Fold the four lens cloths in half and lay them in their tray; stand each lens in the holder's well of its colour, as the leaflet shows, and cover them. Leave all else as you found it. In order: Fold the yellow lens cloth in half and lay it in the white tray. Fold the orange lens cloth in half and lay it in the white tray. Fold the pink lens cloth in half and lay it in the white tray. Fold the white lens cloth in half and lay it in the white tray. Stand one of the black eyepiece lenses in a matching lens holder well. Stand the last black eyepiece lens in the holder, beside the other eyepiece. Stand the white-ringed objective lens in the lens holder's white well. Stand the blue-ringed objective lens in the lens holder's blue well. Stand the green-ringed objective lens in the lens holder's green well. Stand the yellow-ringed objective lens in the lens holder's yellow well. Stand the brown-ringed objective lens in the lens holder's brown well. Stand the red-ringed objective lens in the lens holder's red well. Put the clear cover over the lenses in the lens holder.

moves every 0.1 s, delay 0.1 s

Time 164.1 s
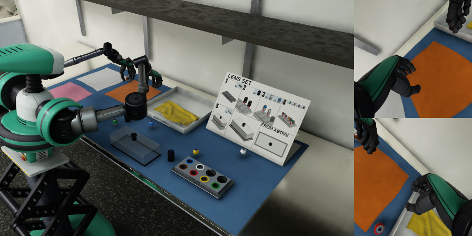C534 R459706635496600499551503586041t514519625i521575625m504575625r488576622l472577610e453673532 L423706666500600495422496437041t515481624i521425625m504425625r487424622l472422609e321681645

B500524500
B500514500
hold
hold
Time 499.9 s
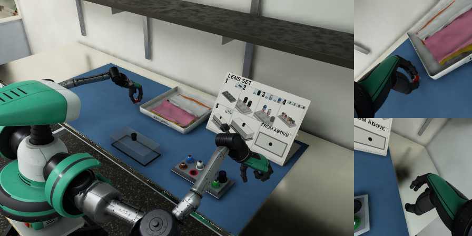C534 R569693441505600501599495516045t515517625i524577625m506577625r490540566l479539560e493673373 L444714614503600503434505425017t515470624i524439626m506438625r490457556l478458551e349671558

L499488500
L500488500
L501488499
L501487497
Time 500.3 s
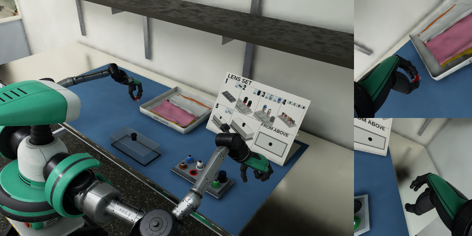C534 R569693441505600501599495516045t515517625i524577625m506577625r490540566l479539560e493673373 L444709614503600504434505425017t516470624i524438626m506438625r490457556l478458551e350670558

L502486493500501500500
L505486489500502500500
L507486484500503500500
L509486480500504500500e501491499
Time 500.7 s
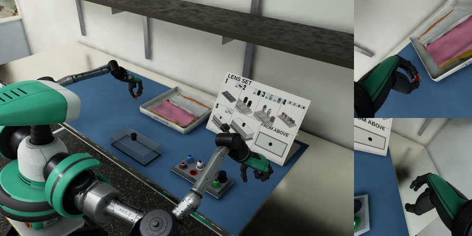C534 R569693441505600501599495516045t515517625i524577625m506577625r490540566l479539560e493673373 L446704610503600504433505426017t516470624i524438626m506438625r490457556l478458551e350668557

L511488477500505500500
L512491475500505500500
L513496473500505500500
L514497471500506500500
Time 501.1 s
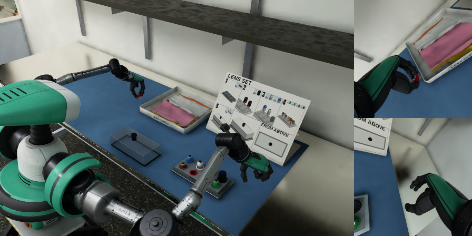C534 R569693441505600501599495516045t515517625i524577625m506577625r490540566l479539560e493672373 L450700602503600504428505430017t516470624i524438626m506438625r490457556l478458551e350666557

L516499467500507500500
L518499462499508500500
L521499458499509500500t500488497e510497499
L522498456500509500500e510493498
